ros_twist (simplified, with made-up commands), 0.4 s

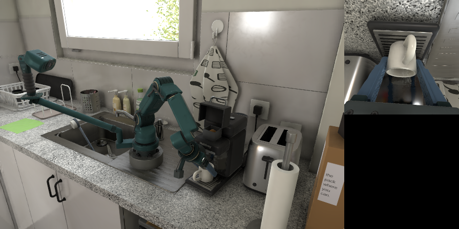R 208 202 64, -35 54 -76, -84 -54 0, 55. Camera 908 -76 569, -91 19 -36, 21 98 0

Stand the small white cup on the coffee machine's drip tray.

twist: {linear: {x: 0.000, y: 0.000, z: 0.000}, angular: {x: 0.00, y: 0.00, z: 0.01}}
gripper: {position: 0.080}
